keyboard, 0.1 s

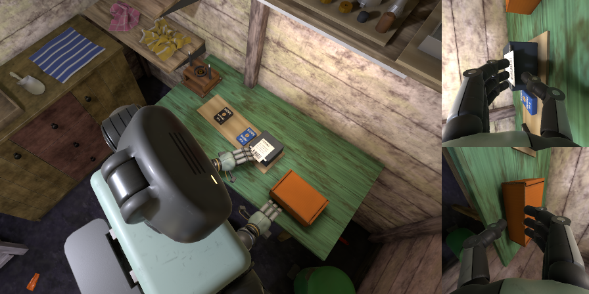R 187 1118 226, 57 58 58, 40 -82 41, 30, tips 0 -25 145, 23 23 147, 0 23 147, -23 23 147. L 108 1126 465, 90 29 34, -27 96 -10, 20, tips 0 20 145, 23 -19 147, 0 -18 147, -23 -18 146. Base. Camera 1212, -1 91 42, 100 1 0

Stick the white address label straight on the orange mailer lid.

L> d7 r1 w3
